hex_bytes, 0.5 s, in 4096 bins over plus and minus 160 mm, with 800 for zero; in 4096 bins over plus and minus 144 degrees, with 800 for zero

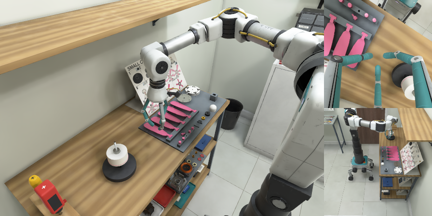R -20 602 653, -1 100 0, -61 -1 -79, 30, tips 0 -21 199, 19 11 199, -19 10 199. Base. Camera 1544, 0 61 79, 100 0 0

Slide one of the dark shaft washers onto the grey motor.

9DA1C798F8008017F9E2B80080E80B7F67FF80D80B80180D800800800
